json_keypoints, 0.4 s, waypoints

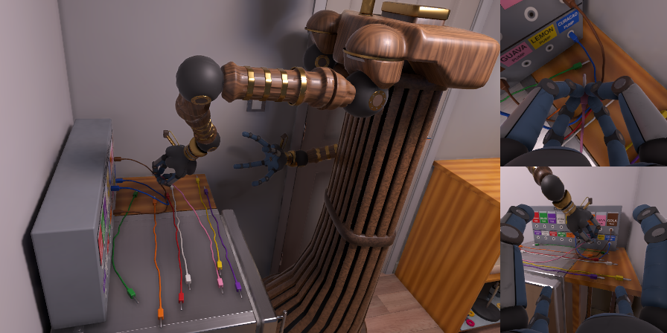R 318 -181 155, 88 45 17, 44 -59 -68, 195, tips 0 -110 179, 109 0 179, 0 109 179, -109 0 179. L 670 -56 122, 62 -33 -71, 11 -86 50, 13, tips 0 16 175, 12 0 174, 4 -16 176, -19 4 176. Base. Camera 485 1170 810, -11 -88 -45, -99 7 10
{"right": {"points": [212.9, -235.4, 134.4, 271.1, -117.8, 228.1, 365.1, -244.9, 81.8], "thumb": [0.0, -109.6, 178.9], "index": [109.4, 0.0, 179.0], "middle": [0.0, 109.4, 179.0], "ring": [-109.4, 0.0, 179.0]}, "left": {"points": [595.4, -16.2, 207.8, 671.3, -70.6, 130.7, 667.8, -42.1, 114.2], "thumb": [0.0, 16.2, 175.2], "index": [12.2, 0.3, 173.7], "middle": [3.5, -16.4, 176.0], "ring": [-18.7, 3.6, 176.0]}, "base": [0.0, 0.0, 0.000]}

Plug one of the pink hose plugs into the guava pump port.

{"right": {"points": [213.0, -235.4, 134.3, 271.1, -117.8, 228.1, 365.2, -244.8, 81.7]}, "left": {"points": [645.8, -3.7, 215.3, 733.7, -13.1, 133.6, 723.9, 1.4, 123.9], "thumb": [0.0, 15.4, 174.6], "index": [11.8, 0.3, 173.4], "middle": [0.2, -11.3, 173.2], "ring": [-13.2, 0.3, 173.0]}, "base": [-0.1, 0.0, 0.000]}
